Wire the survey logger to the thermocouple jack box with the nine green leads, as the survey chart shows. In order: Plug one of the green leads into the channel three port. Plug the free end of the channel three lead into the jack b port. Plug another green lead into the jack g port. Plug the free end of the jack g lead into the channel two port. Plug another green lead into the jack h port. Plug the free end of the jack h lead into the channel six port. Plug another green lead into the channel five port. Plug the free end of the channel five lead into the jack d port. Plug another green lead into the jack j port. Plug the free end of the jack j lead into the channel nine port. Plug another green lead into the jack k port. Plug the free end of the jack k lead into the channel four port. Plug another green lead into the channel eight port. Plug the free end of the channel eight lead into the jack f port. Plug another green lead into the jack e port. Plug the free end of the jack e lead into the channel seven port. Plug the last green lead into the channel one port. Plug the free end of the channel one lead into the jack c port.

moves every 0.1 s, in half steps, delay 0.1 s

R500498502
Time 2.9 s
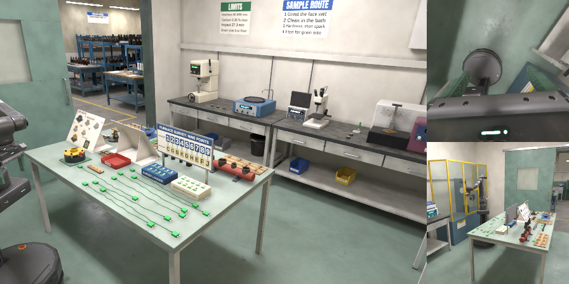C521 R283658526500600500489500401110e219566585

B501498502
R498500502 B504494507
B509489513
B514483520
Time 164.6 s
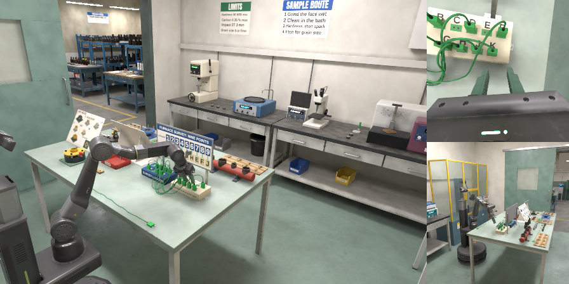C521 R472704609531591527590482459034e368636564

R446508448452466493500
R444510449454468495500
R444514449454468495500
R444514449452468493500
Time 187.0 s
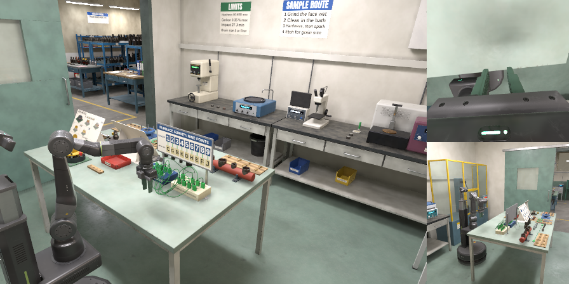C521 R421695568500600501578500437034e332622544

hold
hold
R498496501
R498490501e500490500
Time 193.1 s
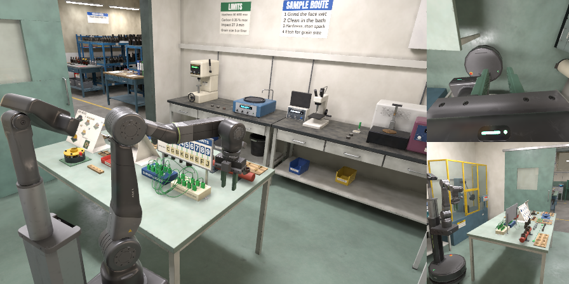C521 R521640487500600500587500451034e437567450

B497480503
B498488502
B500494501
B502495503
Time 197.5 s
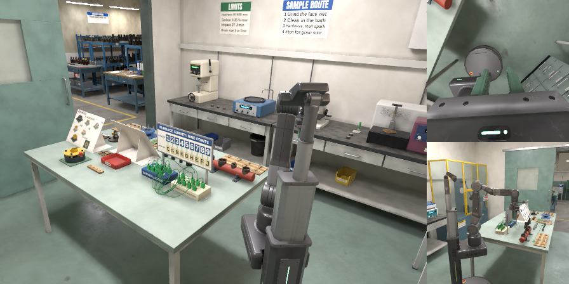C521 R634640628500600500600500508034e585567551

B554458513
B551460513
B549462512
B545464511
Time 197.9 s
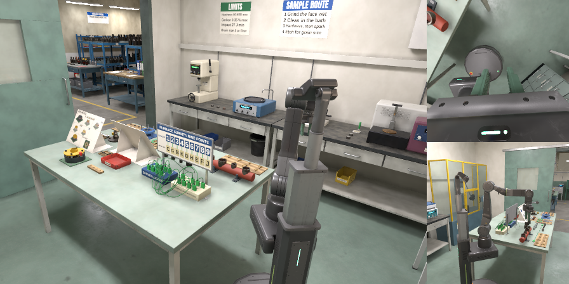C521 R646640655500600500599500512034e600567575

B542467510
B538470509
B534473507
B529477507
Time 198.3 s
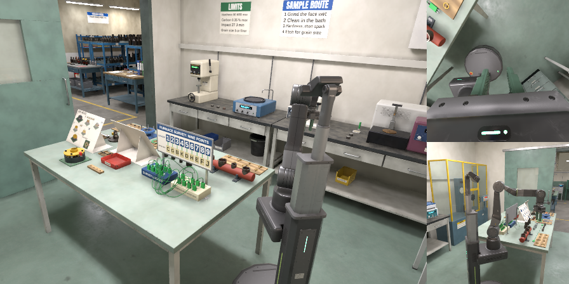C521 R654640676500600500599500515034e611567595

B525481506
B520484505
B515488503
B509492502
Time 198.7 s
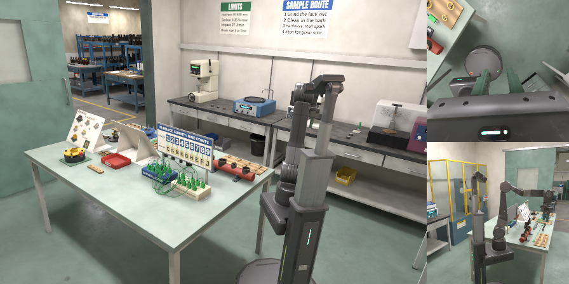C521 R659640689500600500599500517034e618567608

hold
hold
hold
hold
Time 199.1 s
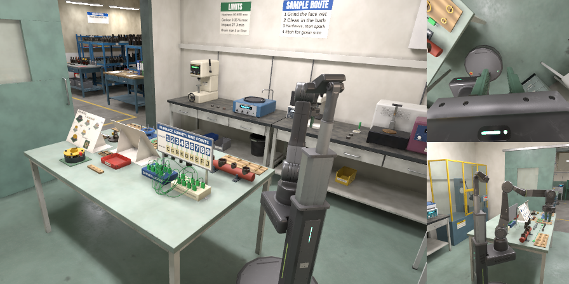C521 R660640692500600500599500517034e619567610

hold
E502505
E511524
E521547
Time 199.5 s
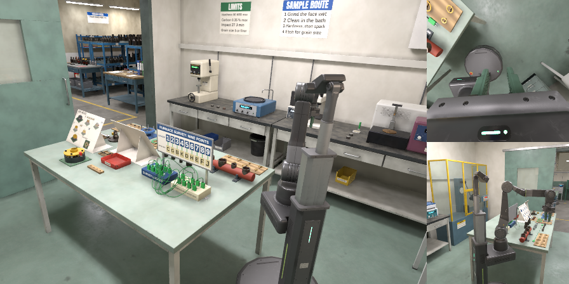C521 R660640692500600500599500517034e619567610

E527560
E523551
hold
hold
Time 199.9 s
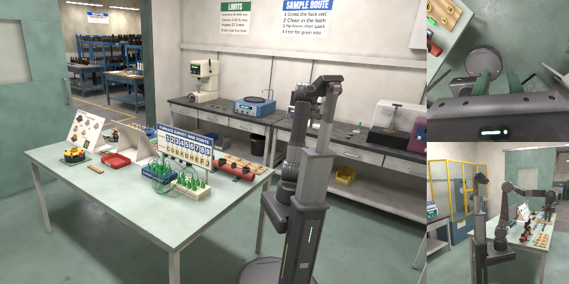C521 R660640692500600500599500517034e619567610

hold
hold
hold
hold
R494502500500500500497
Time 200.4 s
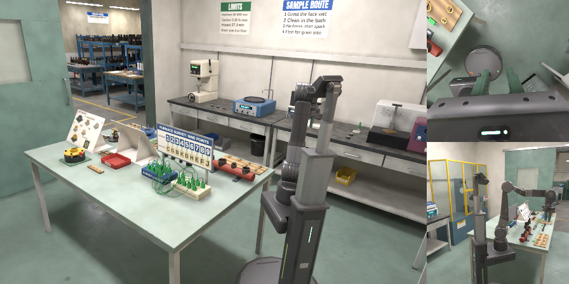C521 R660640692500600500599500517034e619567610

R473520504498498499497
R448540510497496497500
R424558519491492495500
R411568521484488490500
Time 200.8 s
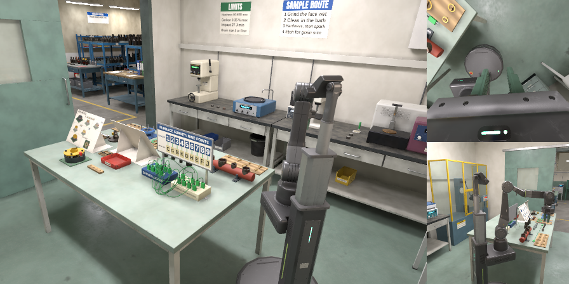C521 R653646693502600498598499519031e618567611

R404572523479484487500
R404572523475480485500
R406574521472478484500
R406574521470476483500
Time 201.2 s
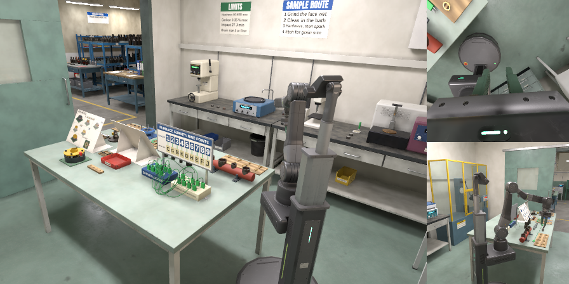C521 R633661698513597482594493532031e615569622

R404572521472476484500
R406572521472476484500
R407572519472478484500
R406572521472478484500
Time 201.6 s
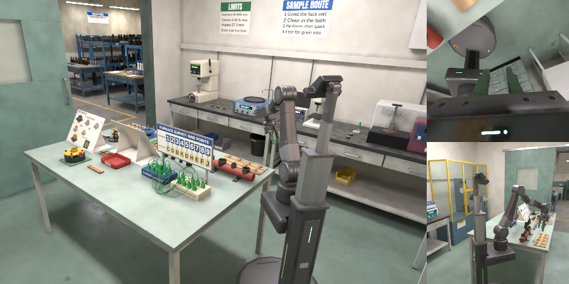C521 R613677703530588465586491550031e603577642

R409572520472478484500
R409572520472478484500
R409572520473478485500
R409574520473478485500
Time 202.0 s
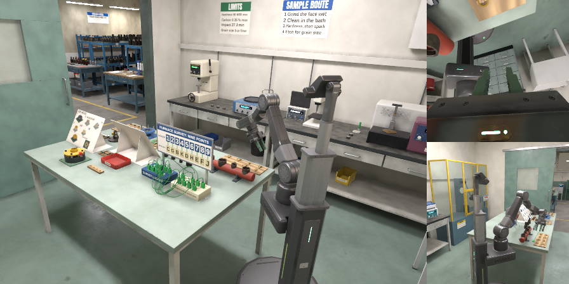C521 R592693708547575453575493566031e585593661

R411576519473478485500
R413576519477482488500
R421576516484488492500
R435574510491492495500
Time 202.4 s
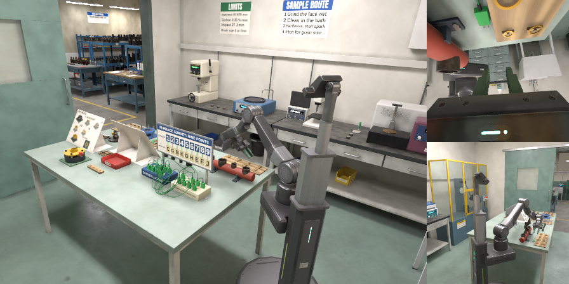C521 R573709713562560449564499577031e566616673

R463566502
R486554497500498500500
R501532498
hold
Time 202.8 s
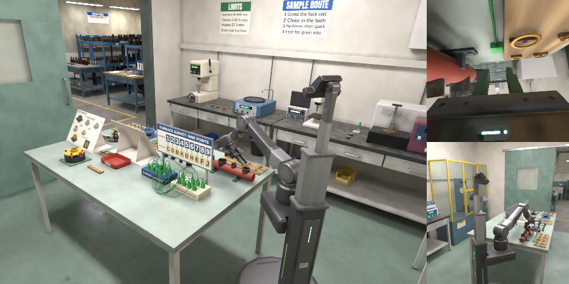C521 R566723714565557449562500579031e557631677

hold
hold
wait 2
R503498497
hold
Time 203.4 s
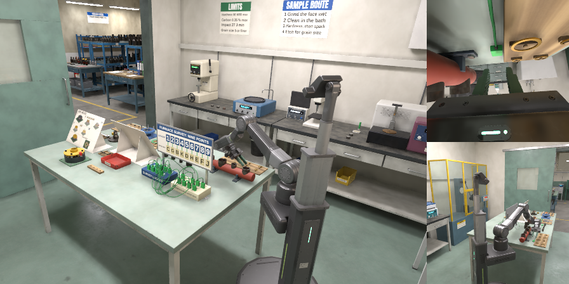C521 R566723714564557449562500579031e557632677

R503498499
hold
R503498499
R503502497
R508522494
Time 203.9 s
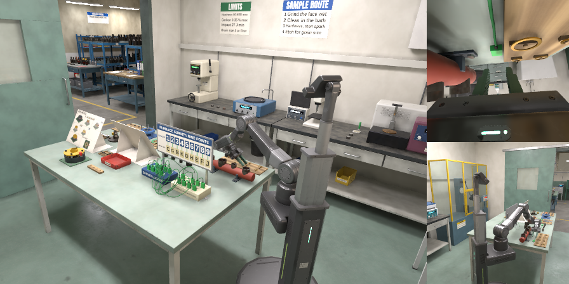C521 R566723714564557449562500579031e557631677

R511544491
R515544488
R515530488
R506516487
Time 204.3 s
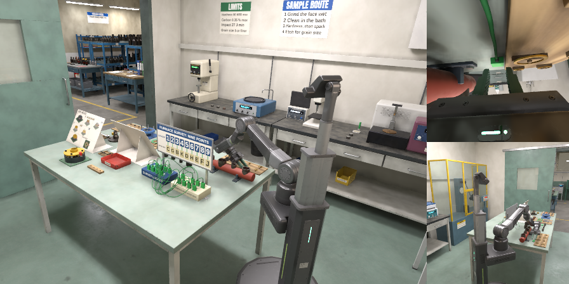C521 R568731712564557449562500579031e556635679

R498504487
R492498487
R494498487
R496502492
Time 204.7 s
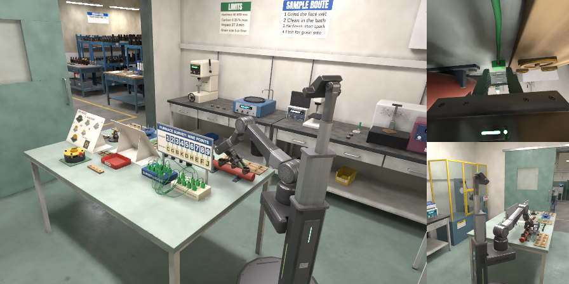C521 R567732709564557450562500579031e556634678

R499504496
R501508498
R503510499
R503506499
